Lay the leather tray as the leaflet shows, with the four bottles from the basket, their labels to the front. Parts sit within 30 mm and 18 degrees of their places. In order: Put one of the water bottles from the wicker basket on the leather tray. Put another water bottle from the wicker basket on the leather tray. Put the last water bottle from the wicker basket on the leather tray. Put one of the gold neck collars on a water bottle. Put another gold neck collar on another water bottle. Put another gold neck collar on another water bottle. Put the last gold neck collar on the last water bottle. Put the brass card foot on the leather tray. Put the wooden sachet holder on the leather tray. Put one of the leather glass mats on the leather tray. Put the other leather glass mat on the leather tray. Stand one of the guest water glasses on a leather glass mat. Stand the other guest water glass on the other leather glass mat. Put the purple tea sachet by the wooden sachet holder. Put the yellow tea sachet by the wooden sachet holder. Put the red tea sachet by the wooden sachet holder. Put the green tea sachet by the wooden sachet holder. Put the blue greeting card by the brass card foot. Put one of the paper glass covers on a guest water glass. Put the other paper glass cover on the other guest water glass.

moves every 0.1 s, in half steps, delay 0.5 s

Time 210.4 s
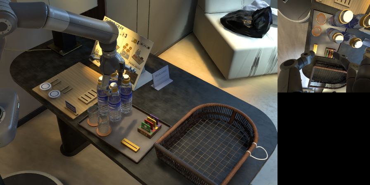C541 R468723510509600499562495578059t500458676i530624657m500540678r470625657e385611466

R443518524494582499500
R444520526496584498500
R445520527497586500500
R446520529497590502500
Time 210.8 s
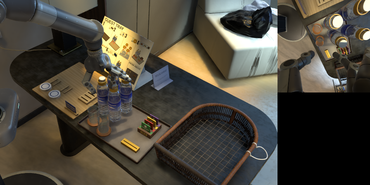C541 R456726514509599494593494536059t500458676i530624657m500540678r470625657e379608470

R449520529497590502500
R450520531497590502500
R453522531497590502500
R456524531498590504500
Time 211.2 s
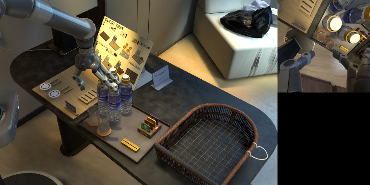C541 R443730519504599487596493475059t500458676i530624657m500540678r470625657e377608475

R456530531498588504500
R455536530498588504500e512506509
R455548530501588504500
R456564529501588504500
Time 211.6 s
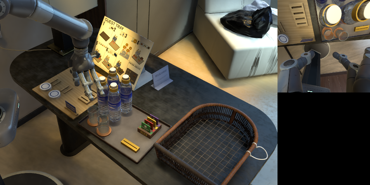C541 R430736526491599486551492414059t500458676i530624657m500540678r470625657e379610481

R461576525501576504500
R473582518501554502500
R485574509503530500500
R495556504503514500500
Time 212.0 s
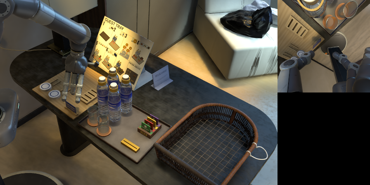C541 R421742533482598492493491401059t500458676i530624657m500540678r470625657e381611483

R498534501
R499514498
R499502498
hold
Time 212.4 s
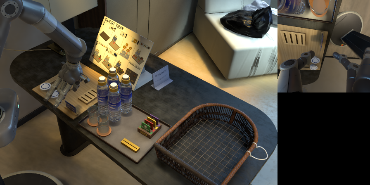C541 R412760539478597505439490421059t500458676i530624657m500540678r470625657e388616490

hold
R501508502t500508500m500491500
R500518500t500512500m500488500
R500522500t500512500m500488500
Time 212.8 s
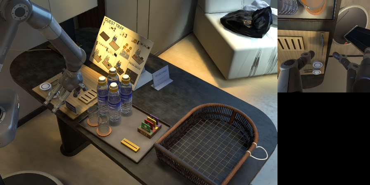C541 R412766539478597506436490423059t500458676i530624657m500540678r470625657e391618491

R498522501t500512500m500487500
R498520501t500512500m500488500
R500522500t500503499m500495498
R500524500t500512496i500496503m500483493r500497502
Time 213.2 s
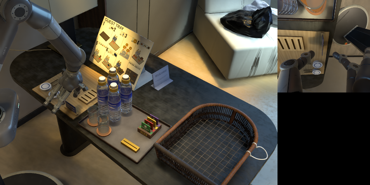C541 R412767539478597507437491423056t500459676i530624657m500538678r470625657e391618491

R500522500t500502500i500500499m500499500r500500499
R500518500t500509498i500497502m500488497r500499501
R500514500t500498502i500503498m500505503r500503498
R499512498t500503500i500501500m500495499r500499501
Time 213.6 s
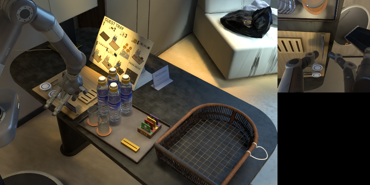C541 R412772539478597506437491423026t500474676i530624657m500523678r470625657e394621494

R499512498t500498502i500502498m500507503r500500499
R500508500r500501499
Ri500501499r500505496
Ri500503497
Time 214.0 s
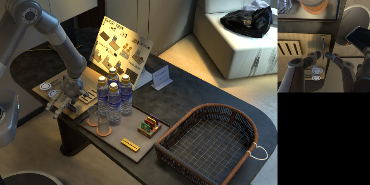C541 R412776539478597506437491423011t500480674i530622658m500514676r470623658e397623496

Ri500503497r500503497
Rt500504500i500503497m500496500
Rt500505500m500495500
Rt500505500m500495500
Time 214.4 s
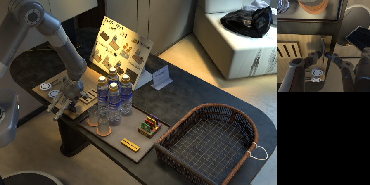C541 R412779539478597507437491423012t500480675i530622660m500516677r470620661e399625497

Rt500505500m500495500
Rt500505500m500495500
Rt500505500m500495500
R500496500t500503500m500498500
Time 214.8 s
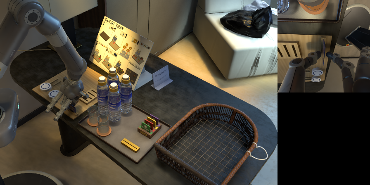C541 R412779539478597507437491423014t500480676i530620661m500517678r470625657e399625497

R500478500t500503499i500503497m500495498r500497503
R502454499i500499500m500494497r500493506
R504426492t500504498i500498502m500493497r500493506
R511408484i500498501r500494505
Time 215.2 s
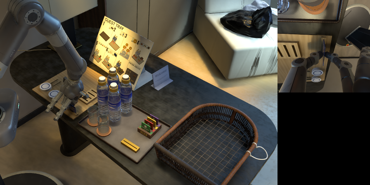C541 R412779539478597507437491423001t500487676i530620661m500511678r470625657e399625497

R528408464r500493505
R544420443501500502500i500500499
R560448424502498503500i500502498r500495503
R569474412502498506500r500495503
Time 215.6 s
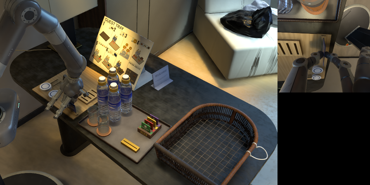C541 R412772539478597507437491423000t500488676i530617663m500510678r470621660e392619493

R576494411502498506500
R583502414
R586502421501500502500
R592502426502500503500e554526471
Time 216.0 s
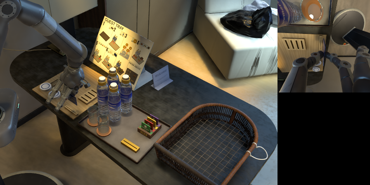C541 R419753530478597508437492423000t500488676i530611668m500509678r470613666e383612482

R596504434502498503500e559534472
R599504439501498502500e560538476
R603502446
R605502449501500502500
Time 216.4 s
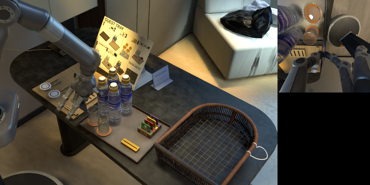C541 R434751513475596509438491422000t500488676i530610669m500509678r470609668e389613477

R606508451
R604516455501498502500
R597532458
R586548464503500500500
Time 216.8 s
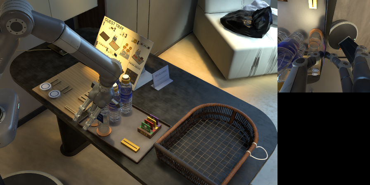C541 R457752496473596511439491421000t500488676i530610669m500509678r470609668e405623470

R559560475
R532564486
R513554497
R504540502e512520496
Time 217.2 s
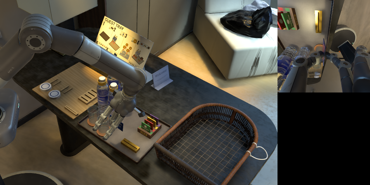C541 R478753486471595511440491421000t500488676i530610669m500509678r470609668e417633468

R498520501e505506494
hold
hold
hold
